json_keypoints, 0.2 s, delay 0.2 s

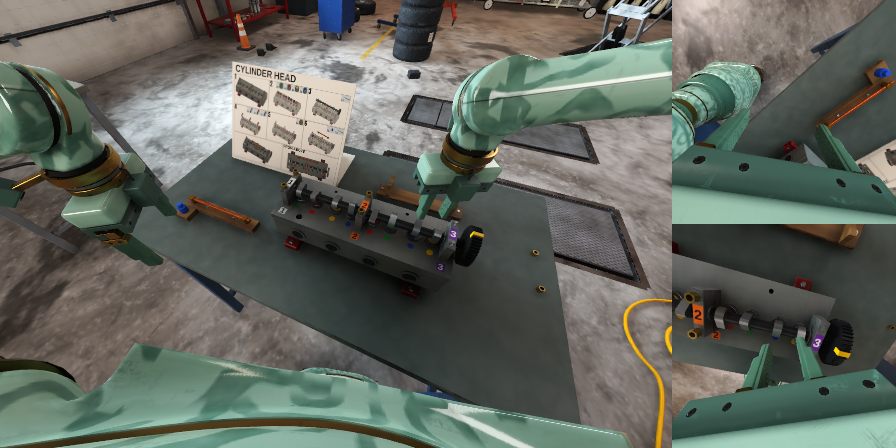R 436 -133 196, 1 0 -100, 21 -98 0, 34. L 301 338 216, 0 0 -100, 94 34 0, 92. Base. Camera 133 12 531, 59 9 -80, 15 -99 0
{"right": {"points": [435.0, -134.0, 316.4, 429.9, -107.0, 196.5, 441.4, -159.9, 196.3]}, "left": {"points": [300.1, 337.9, 336.1, 353.2, 357.0, 216.3, 247.9, 319.1, 215.9]}, "base": [0.0, 0.0, 0.000]}

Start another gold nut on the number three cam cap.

{"right": {"points": [426.7, -233.6, 314.7, 412.3, -211.3, 194.6, 441.4, -257.0, 194.8]}, "left": {"points": [300.3, 337.4, 336.1, 353.4, 356.8, 216.4, 248.0, 318.9, 215.9]}}
